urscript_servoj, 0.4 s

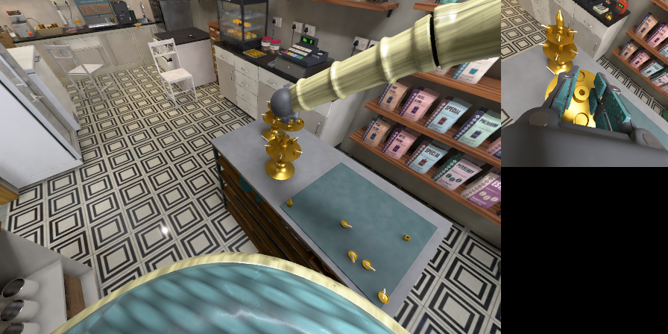R joints 126 4 50 104 60 57 115, 820 139 1210, 79 1 -62, 1 -100 0, 28. Torso joints 795. Base. Camera 123 32 1642, 62 26 -74, 39 -92 0
servoj([2.2002, 0.0760, 0.8779, 1.8203, 1.0435, 0.9904, 1.9989])
rq_move(192)
set_torso([0.795])
set_base([0.000, 0.000, 0.0000])

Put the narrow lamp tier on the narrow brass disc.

servoj([2.1754, 0.0552, 0.8761, 1.7971, 1.0247, 0.9919, 2.0122])
rq_move(254)
set_base([0.000, 0.000, -0.0001])
